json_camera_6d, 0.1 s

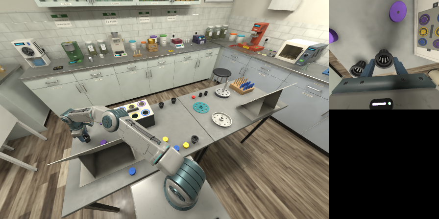R -582 200 796, -13 72 68, 24 69 -68, 54. Base. Camera 1623, 0 -71 -71
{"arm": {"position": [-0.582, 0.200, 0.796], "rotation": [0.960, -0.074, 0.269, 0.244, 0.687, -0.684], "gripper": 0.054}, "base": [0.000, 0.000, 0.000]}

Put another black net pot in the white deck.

{"arm": {"position": [-0.580, 0.169, 0.767], "rotation": [0.960, -0.073, 0.269, 0.244, 0.687, -0.685], "gripper": 0.048}, "base": [0.000, 0.000, 0.000]}
